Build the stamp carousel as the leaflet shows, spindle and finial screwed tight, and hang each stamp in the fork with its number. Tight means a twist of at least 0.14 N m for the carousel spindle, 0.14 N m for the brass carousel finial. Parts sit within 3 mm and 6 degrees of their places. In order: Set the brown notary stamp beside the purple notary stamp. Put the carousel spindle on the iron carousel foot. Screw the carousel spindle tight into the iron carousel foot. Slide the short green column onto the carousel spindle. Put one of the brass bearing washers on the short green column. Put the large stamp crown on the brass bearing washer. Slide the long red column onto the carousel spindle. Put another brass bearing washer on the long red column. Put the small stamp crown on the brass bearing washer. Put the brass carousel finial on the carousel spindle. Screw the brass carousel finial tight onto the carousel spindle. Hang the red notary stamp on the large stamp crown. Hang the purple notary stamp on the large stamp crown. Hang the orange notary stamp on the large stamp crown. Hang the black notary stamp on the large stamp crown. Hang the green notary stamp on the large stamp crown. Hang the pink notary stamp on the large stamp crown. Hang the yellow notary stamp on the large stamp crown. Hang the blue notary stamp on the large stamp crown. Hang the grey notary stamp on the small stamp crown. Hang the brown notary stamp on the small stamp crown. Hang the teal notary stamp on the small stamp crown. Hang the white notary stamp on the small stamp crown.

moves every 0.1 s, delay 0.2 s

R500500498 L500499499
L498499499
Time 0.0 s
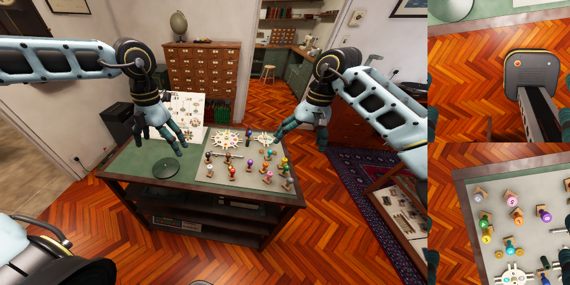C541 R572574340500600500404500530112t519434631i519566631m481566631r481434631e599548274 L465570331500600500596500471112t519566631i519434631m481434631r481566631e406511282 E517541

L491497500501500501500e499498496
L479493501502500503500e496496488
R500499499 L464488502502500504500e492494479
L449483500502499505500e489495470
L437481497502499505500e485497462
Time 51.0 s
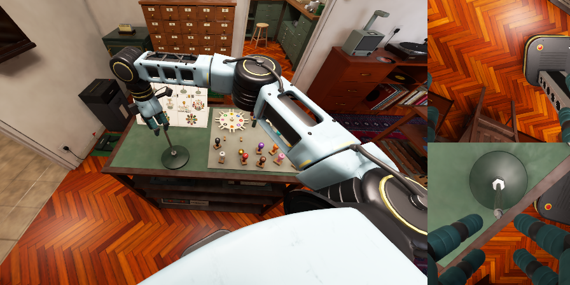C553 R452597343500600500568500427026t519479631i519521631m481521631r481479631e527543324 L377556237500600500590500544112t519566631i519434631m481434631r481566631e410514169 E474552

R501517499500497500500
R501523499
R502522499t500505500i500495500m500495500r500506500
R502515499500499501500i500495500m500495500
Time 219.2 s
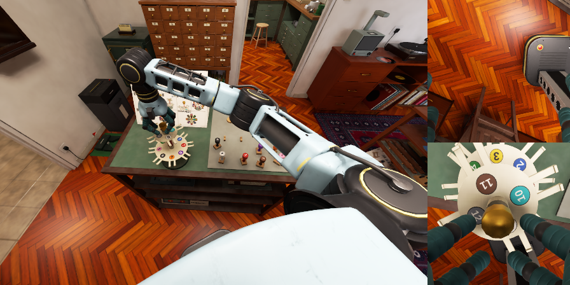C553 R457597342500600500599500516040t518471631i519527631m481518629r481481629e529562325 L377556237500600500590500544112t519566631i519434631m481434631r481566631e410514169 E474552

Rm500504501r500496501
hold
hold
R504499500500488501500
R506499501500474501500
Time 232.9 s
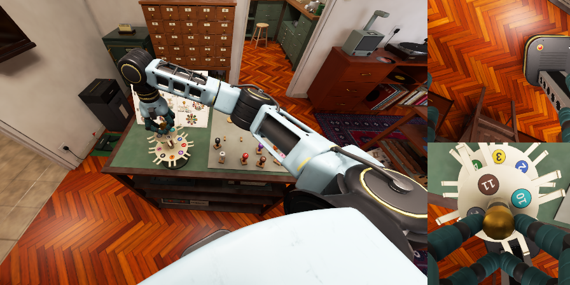C553 R457597342500600500597500523022t519481631i519519631m481506626r481494626e530561325 L377556237500600500590500544112t519566631i519434631m481434631r481566631e410514169 E474552

Rt500491500i500506500m500516504r500484504
Rt500496500m500514504r500485504
Rm500509502r500490502
Rm500506501r500494501
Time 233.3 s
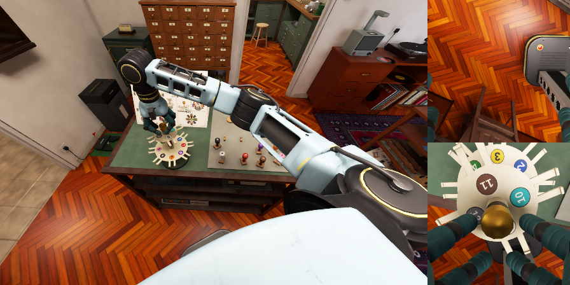C553 R457597342500600500598500520035t519474631i519526631m481514628r481486628e529562325 L377556237500600500590500544112t519566631i519434631m481434631r481566631e410514169 E474552

hold
hold
R504499500500487500500
R506499501500474500500
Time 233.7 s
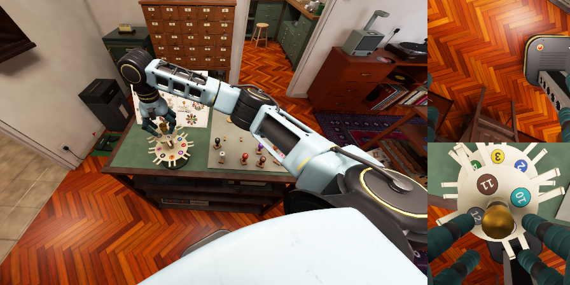C553 R457597342500600500598500520040t519472631i519528631m481526630r481474631e529562325 L377556237500600500590500544112t519566631i519434631m481434631r481566631e410514169 E474552

R508499502500457500500e506493504
R509499504500445500500
R509500506500437500500
R508499508500434500500
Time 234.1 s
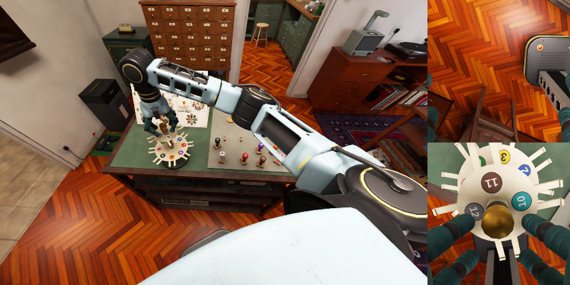C553 R458597342500600500590500544039t519472631i519528631m481527631r481473631e531561326 L377556237500600500590500544112t519566631i519434631m481434631r481566631e410514169 E474552

R506500509500433500500
R505499510500433500500
R503499510500433500500
R501499510500433500500e497491500
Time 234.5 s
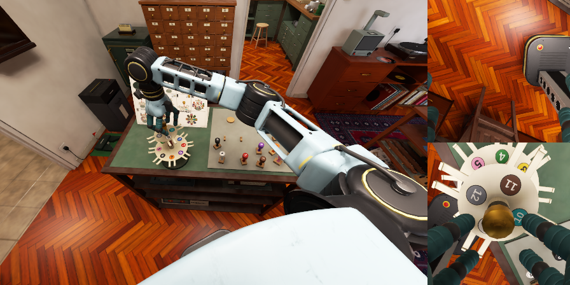C553 R460597345500600500535500594039t519472631i519528631m481527631r481473631e533559327 L377556237500600500590500544112t519566631i519434631m481434631r481566631e410514169 E474552

R498499509500433500500e493489499
R496499509500433500500
R494500507500433500500
R493500506500433501500
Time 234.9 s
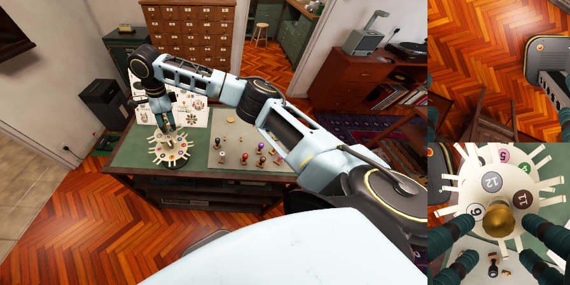C553 R460597349500600500457500591039t519472631i519528631m481527631r481473631e533557327 L377556237500600500590500544112t519566631i519434631m481434631r481566631e410514169 E474552

R492500504500432501500
R492499503500433500500
R491499500501433500500
R491499498501433500500e488492495
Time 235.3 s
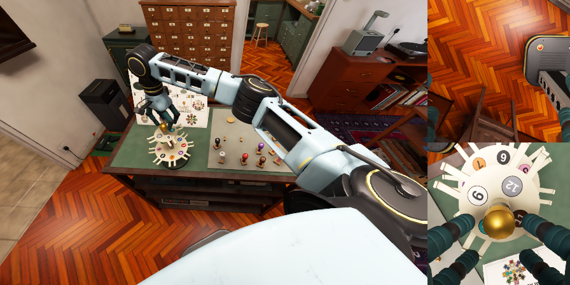C553 R458598351500600499406500533039t519472631i519528631m481527631r481473631e529555326 L377557237500600500590500544112t519566631i519434631m481434631r481566631e410514169 E474552

R491499495500432501500
R492499494500433500500
R493499492500433500500
R495500491500433500500
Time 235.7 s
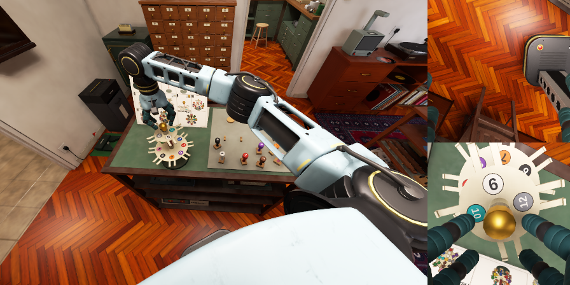C553 R454597351500600500411500455039t519472631i519528631m481527631r481473631e525553324 L377556237500600500590500544112t519566631i519434631m481434631r481566631e410514169 E474552

R498500489500433500500
R499499489500433501500e500497501
R502499489500433501500
R503499489500435500500
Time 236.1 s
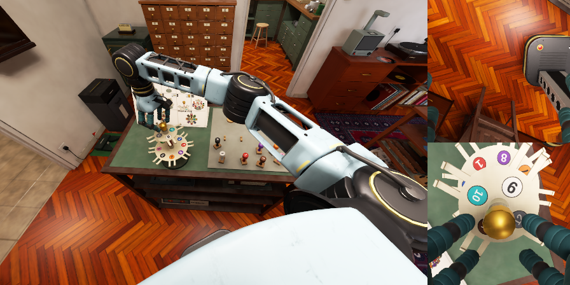C553 R452597348501600500469500405039t519472631i519528631m481527631r481473631e523552323 L377556237500600500590500544112t519566631i519434631m481434631r481566631e410514169 E474552

R505500490500443500500
R505499492500454500500t500505500i500494500m500495500r500505500
R504499495500471500500t500511500i500488500m500489500r500511500
Rt500509500i500492500m500492500r500508500
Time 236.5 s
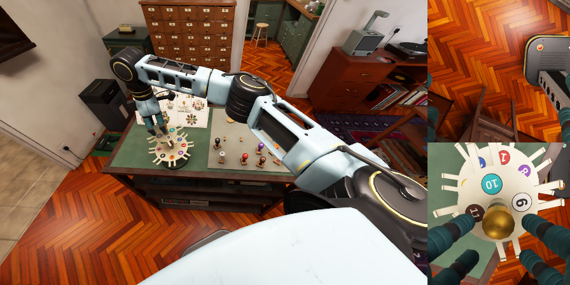C553 R452597345501600500544500410039t519472631i519528631m481527631r481473631e525552324 L377556237500600500590500544112t519566631i519434631m481434631r481566631e410514169 E474552

Rt500505499i500492498m500492498r500508498
Rt499511496i500483493m500483494r500517494
Rt499518492i500472486m500474487r500526487
R501499500500502501500t500519492i500471486m500476488r500525488
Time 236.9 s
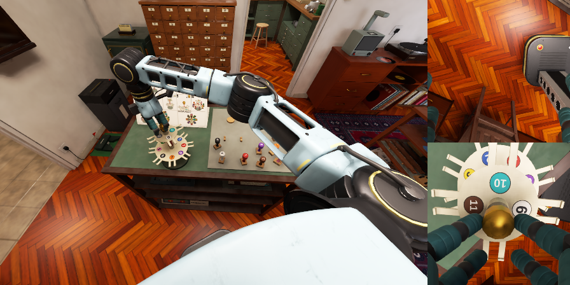C553 R452597343501600500565500424025t519479631i519520631m481519630r481482630e526553324 L377556237500600500590500544112t519566631i519434631m481434631r481566631e410514169 E474552

R500499501500513500500t500521492i500469485m500482491r500518491
R499499503500528500500m500484492r500516492
R499499506500546500500e492498497
R499499509500560500500e493496497
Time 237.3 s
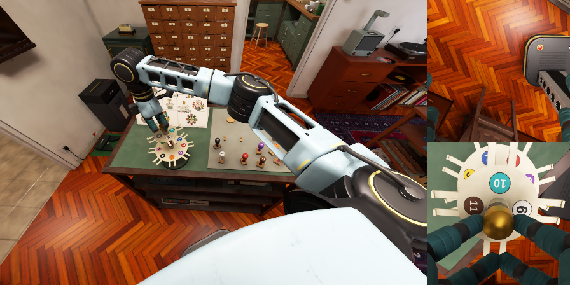C553 R452598344500600500562500421021t519481630i519519630m481506625r481495626e526553324 L377556237500600500590500544112t519566631i519434631m481434631r481566631e410514169 E474552

R501499510500568500500
R503499511500571500500
R505499510501572500500
R507499509501572500500
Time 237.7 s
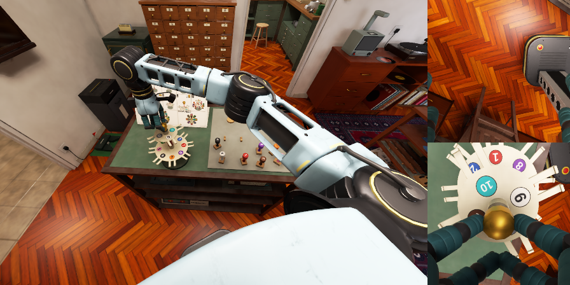C553 R451597346500600499504499400021t518481630i519519630m481506626r481495626e524552323 L377556237500600500590500544112t519566631i519434631m481434631r481566631e410514169 E474552

R509499508501573500500
R511499506500573500500e506502503
R512499504500573500500e509501504
R513500502500572500500e510501505
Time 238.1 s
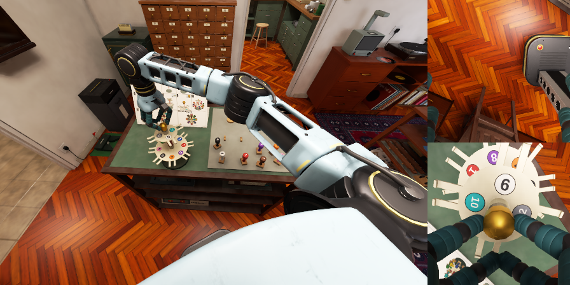C553 R453597350500600500427500432021t518482630i519519630m481506626r481495626e524553324 L377556237500600500590500544112t519566631i519434631m481434631r481566631e410514169 E474552

R513500499500572500500
R513499497500573500500
R513499495500573500500
R511499493500573500500
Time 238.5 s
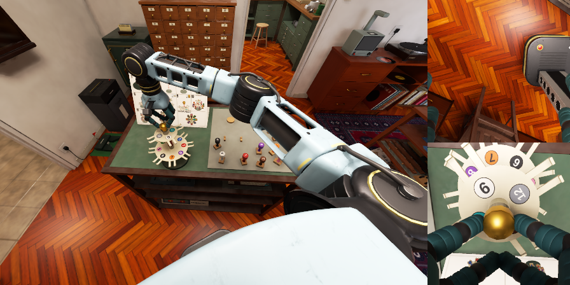C553 R456597351500600500401500510021t518482630i519519630m481506626r481495626e528554325 L377556237500600500590500544112t519566631i519434631m481434631r481566631e410514169 E474552

R510500491500573500500e509506503
R508500489499573500500e507505502
R505500489499572500500
R503500488499572500500i499469484
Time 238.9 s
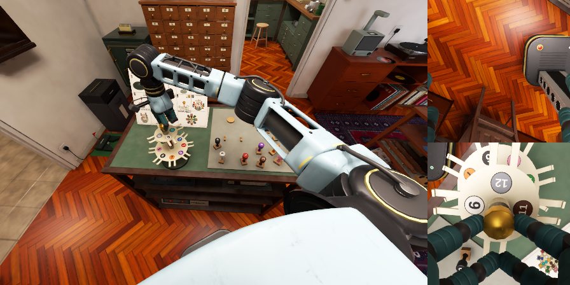C553 R460598349500600501443499582021t518482630i519519630m481506626r481495626e532557327 L377556237500600500590500544112t519566631i519434631m481434631r481566631e410514169 E474552

R500499488500572500500
R498499488500573500500i499469484
R496500490500573500500i499469485e493505497
R494500491500571500500i499469484e491504496
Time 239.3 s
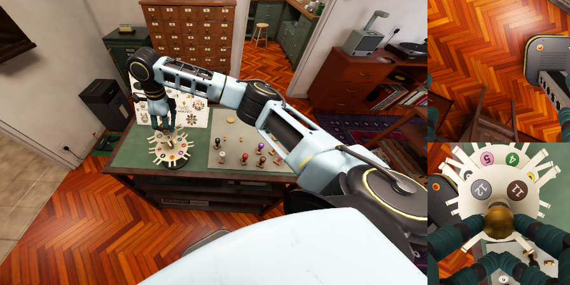C553 R460598345500600500525500597021t518482630i519519630m481506626r481495626e533559327 L377557237500600500590500544112t519566631i519434631m481434631r481566631e410514169 E474552

R494499493500562500500i499469484e491502496
R495499495500550500500t500515494i499476489m500488493r500512493e491502496
R497500497500531500500t500505498i500491497m500496498r500504498
Rt500499500i500501500m500501500r500499500
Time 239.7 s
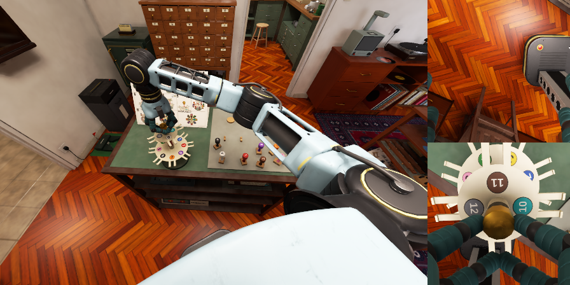C553 R458598342500600500588500547021t518482630i519519630m481506626r481495626e531561326 L377556237500600500590500544112t519566631i519434631m481434631r481566631e410514169 E474552

R501499499500505500500t500497500i500503500m500503500r500497500
Rt500495500i500505500m500505500r500495500
Rt500491500i500509500m500514503r500485503
Ri500507501m500516504r500483504
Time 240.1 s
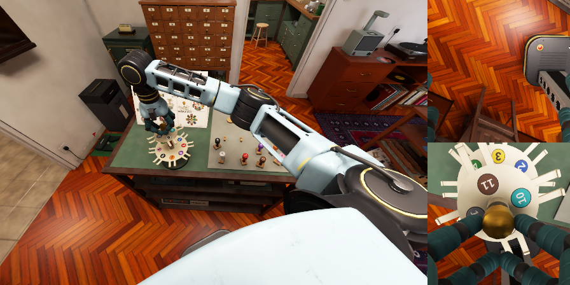C553 R457598342501600500598499522025t518479630i519521631m481508627r481493627e529561325 L377557237500600500590500544112t519566631i519434631m481434631r481566631e410514169 E474552

Rt500497501i500504501m500515504r500485504
R502500499i500501500r500490502
Rm500506501
hold
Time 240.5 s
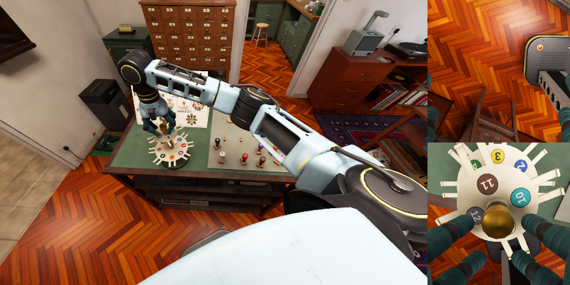C553 R457598342501600500598499521040t518471631i519528631m481521630r481478630e529561325 L377557237500600500590500544112t519566631i519434631m481434631r481566631e410514169 E474552

Rr500498500
hold
hold
R503499501500487501500
R505499502500472501500
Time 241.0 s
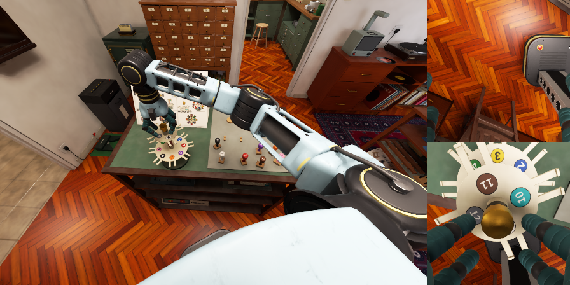C553 R457598342501600500598499521039t518472631i519527631m481527631r481473631e529561325 L377557237500600500590500544112t519566631i519434631m481434631r481566631e410514169 E474552

R507499504500453501500
R509499505500440500500
R509499507500432500500e507492504
R508499509500429500500
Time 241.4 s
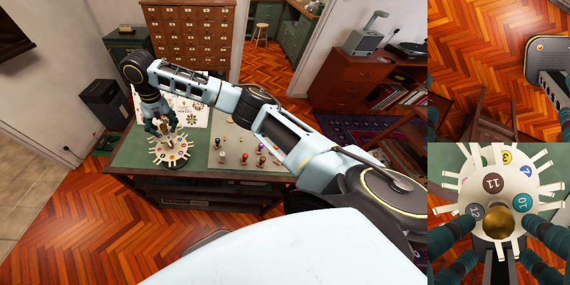C553 R458598343500600500588500547039t518472631i519528631m481527631r481473631e531561326 L377557237500600500590500544112t519566631i519434631m481434631r481566631e410514169 E474552

R506499510500428501500
R504500511500428500500
R501500511500427500500
R498499511500427500500
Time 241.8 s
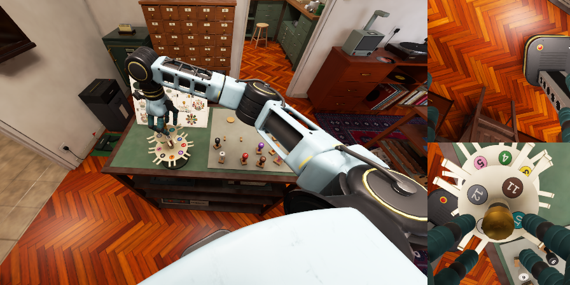C553 R460597346500600500526500597039t518472631i519528631m481527631r481473631e533559327 L377556237500600500590500544112t519566631i519434631m481434631r481566631e410514169 E474552

R496499509500427500500e492491497
R494499508500428500500e490490496
R493499506500428500500e488492495
R491499505500428501500e485492495
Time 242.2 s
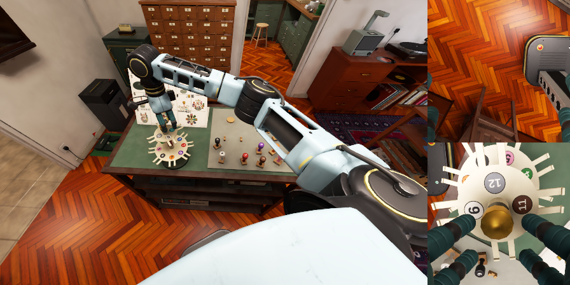C553 R459598349500600499444500583039t518472631i519528631m481527631r481473631e531557327 L377556237500600500590500544112t519566631i519434631m481434631r481566631e410514169 E474552

R490500502500427501500
R490499500500427501500
R491499497500427500500
R491499495501428500500
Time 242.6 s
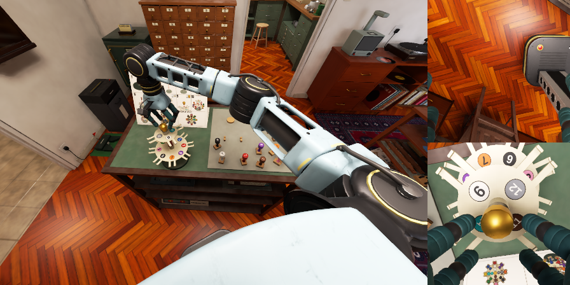C553 R457598351500600499402500522039t518472631i519528631m481527631r481473631e527554325 L377557237500600500590500544112t519566631i519434631m481434631r481566631e410514169 E474552

R492500492501428500500
R494500491500428501500e494495498
R496499489500427500500
R498499489500427500500
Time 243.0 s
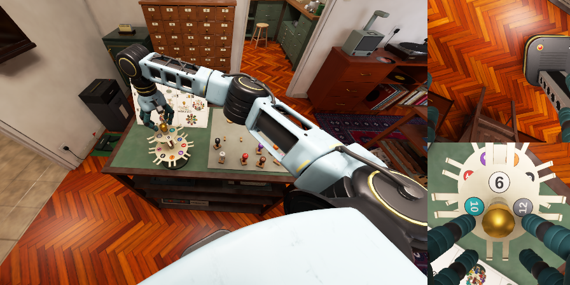C553 R453598350501600500426500432039t518472631i519528631m481527631r481473631e523553323 L377557237500600500590500544112t519566631i519434631m481434631r481566631e410514169 E474552

R501499488500427500500
R503500488500429500500
R505499490500439501500
R505499492500451501500t500507499i500495500m500494500r500505500
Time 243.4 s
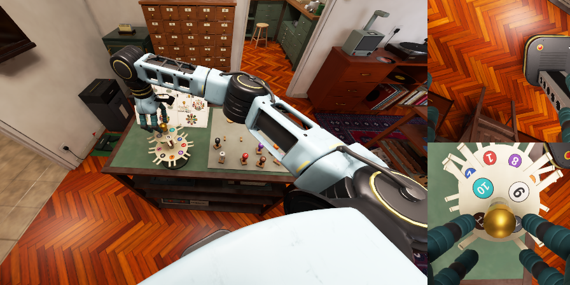C553 R451597347501600500504500400039t518472631i519528631m481527631r481473631e523552323 L377556237500600500590500544112t519566631i519434631m481434631r481566631e410514169 E474552

R504499495500470500500t500504499i500496499m500496499r500503499
R503500497500485500500t500512496i500483495m500483495r500517495
Rt500504500i500496500m500496500r500504500
Rt500503501i500497501m500497501r500502501
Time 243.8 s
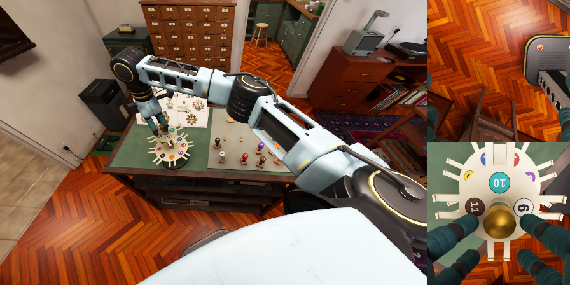C553 R452597344500600501561500421032t518477631i519525631m481524631r481475631e526553324 L377556237500600500590500544112t519566631i519434631m481434631r481566631e410514169 E474552

Rt500496502i500504502m500500503r500500503
hold
Rr500504500
Rt500513496i500482494m500485494r500515494
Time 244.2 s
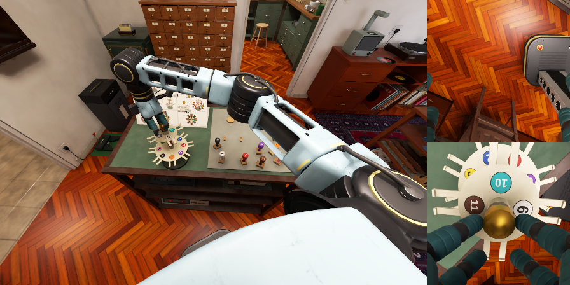C553 R452598344500600501565500424027t518479631i519522631m481518631r481481631e526553325 L377556237500600500590500544112t519566631i519434631m481434631r481566631e410514169 E474552

Rt500524491i500467485m500471484r500528485
Rt500505500i500499500m500501500r500499501
Rt500507498i500487496m500495499r500505499
Rt500516493i500472487m500483491r500517491
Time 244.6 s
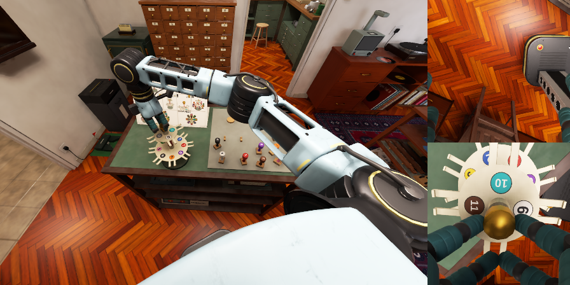C553 R452598344500600500565500424021t518482630i519519630m481505627r481494626e526553324 L377556237500600500590500544112t519566631i519434631m481434631r481566631e410514169 E474552

Rt500522489i500464480m500473483r500527483
R501499500500502500500t500519491i500468483m500478486r500521487
R500499501500513500500t500519492i500470485m500480488r500520488e496495499
R499499503500527500500t500517493i500471487m500482490r500518490
R499499506500545500500i500472487r500517490
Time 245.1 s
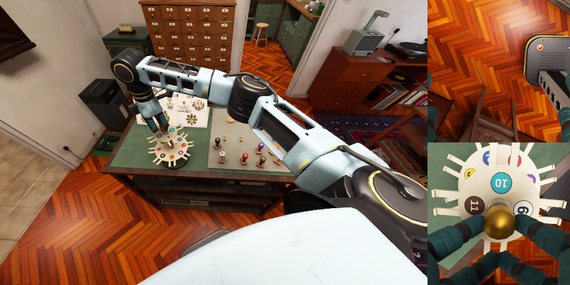C553 R452598344500600500564500423021t518482630i519519631m481505627r481495627e526553324 L377556237500600500590500544112t519566631i519434631m481434631r481566631e410514169 E474552

R499499509500559500500t500516494i500473488m500483491r500516491
R500499510500568500500t501515494i500474488m500484491
R502499510500571500500i500474489m500485492r500515492
R504499510501572500500t500514495i500475490r500514493
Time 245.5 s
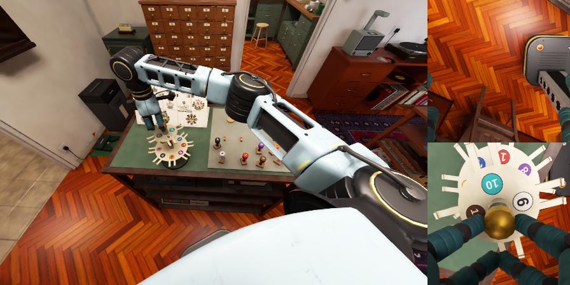C553 R451597346501600500524500403021t518482630i519520631m481505628r481494628e524552324 L377556237500600500590500544112t519566631i519434631m481434631r481566631e410514169 E474552

R507499510501572500500t500514495i500476490m500486492e500498501
R509499508501572500500
R510499506500572500500t500514495i500477490m500487493r500513493
R512499504500572500500i500477491
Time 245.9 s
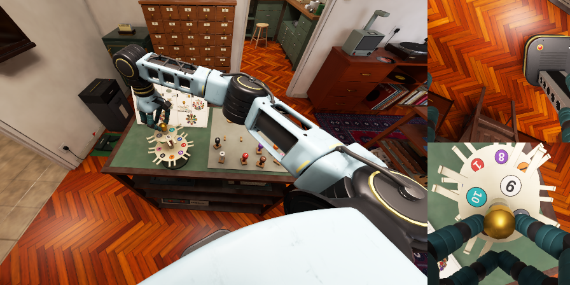C553 R452597349501600500453500412021t519482630i519519631m481505628r481494628e523552323 L377556237500600500590500544112t519566631i519434631m481434631r481566631e410514169 E474552

R512499502500572500500t500513495i500478491m500488494r500512494
R513499500500572500500
R513499497500572500500e513505505
R512499495500572500500i500479492e512503505
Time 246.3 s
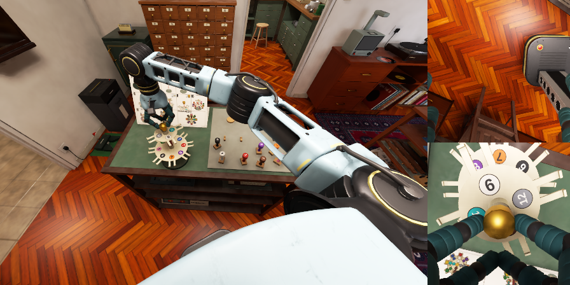C553 R455597351500600500401500488021t518482630i519519631m481505628r481494628e526554324 L377556237500600500590500544112t519566631i519434631m481434631r481566631e410514169 E474552

R511499493500570500500e511505504
R508499493500561500500e508506502
R506499494500549501500e506505502
R504499496499531500500e503503500
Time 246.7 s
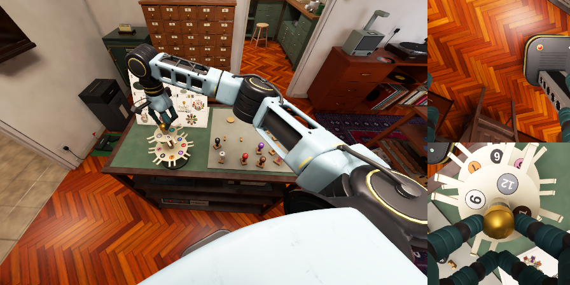C553 R459598350500600500425500566022t518481630i519519631m481505628r481494628e531556326 L377556237500600500590500544112t519566631i519434631m481434631r481566631e410514169 E474552

R503499498499516500500e501500500
hold
hold
hold
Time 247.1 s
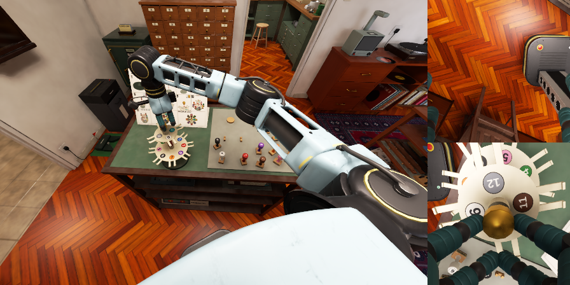C553 R460598349500600500461500592022t518481630i519519631m481505628r481494628e532557327 L377557237500600500590500544112t519566631i519434631m481434631r481566631e409514169 E474552

hold
R502499499501505501500
R502499499501510501500
R502499498501513500500
R502499498500515500500
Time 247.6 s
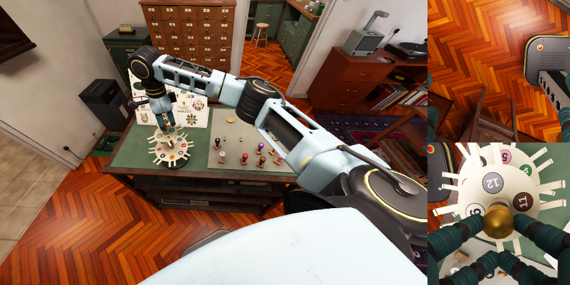C553 R460598349500600500463500593022t518481630i519519631m481505628r481494628e533557327 L377557237500600500590500544112t519566631i519434631m481434631r481566631e410514169 E474552

R502499498500515500500
R502499498500515500500
R502499498500515500500
R501499498500516500500
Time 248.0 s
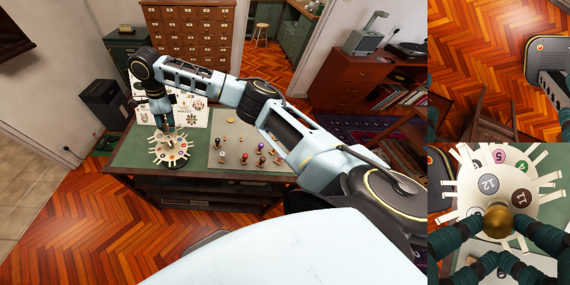C553 R460598348500600500479500598022t518481630i519519631m481505628r481494628e533558327 L377557237500600500590500544112t519566631i519434631m481434631r481566631e410514169 E474552

R501499497500516501500
R501499497501516501500
R501499498501515500500
R501499498500515500500
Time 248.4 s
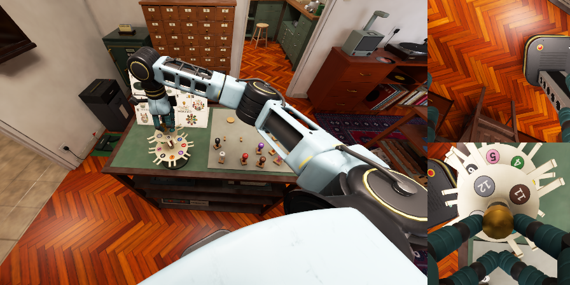C553 R460598347500600500497500600022t518481630i519519631m481505628r481494628e533559327 L377557238500600500590500544112t519566631i519434631m481434631r481566631e410514169 E474552

R501499498500515500500
R501499498500515500500
R501499497500515500500
R501499497500516500500
